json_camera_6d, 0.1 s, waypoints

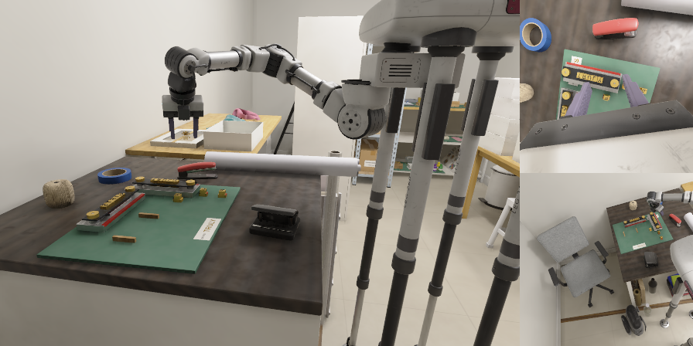R -231 -120 940, -13 74 66, 96 -7 26, 55. Base. Camera 404, 1 -94 -33
{"arm": {"position": [-0.231, -0.120, 0.940], "rotation": [-0.237, -0.673, 0.701, 0.963, -0.065, 0.263], "gripper": 0.055}, "base": [0.000, 0.000, 0.000]}

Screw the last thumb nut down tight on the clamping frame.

{"arm": {"position": [-0.219, -0.120, 0.939], "rotation": [-0.243, -0.692, 0.680, 0.961, -0.077, 0.265], "gripper": 0.055}, "base": [-0.001, 0.000, 0.000]}
